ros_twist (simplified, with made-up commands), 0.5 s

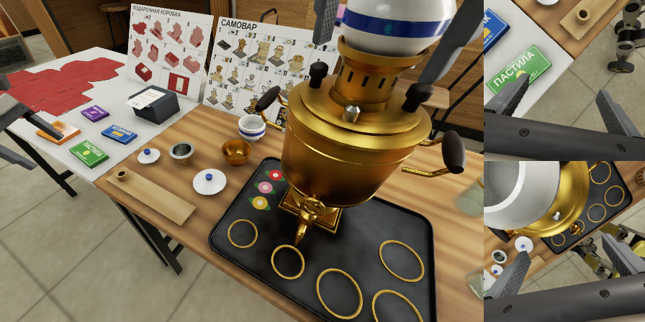R 326 -117 377, 6 -8 -100, -82 -57 0, 98. L 487 469 101, 0 -49 -87, -100 -1 1, 92. Base. Head 0 46. Camera 120 0 440, 69 0 -72, 0 -100 0

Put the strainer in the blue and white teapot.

right_twist: {linear: {x: -0.096, y: -0.085, z: -0.134}, angular: {x: -0.19, y: -0.22, z: 0.75}}
right_gripper: {position: 0.098}
left_twist: {linear: {x: 0.000, y: 0.000, z: 0.000}, angular: {x: 0.00, y: 0.00, z: 0.00}}
left_gripper: {position: 0.092}
cmd_vel: {linear: {x: 0.000, y: 0.000}, angular: {z: 0.000}}
head: {pan: 0.00, tilt: 0.00}
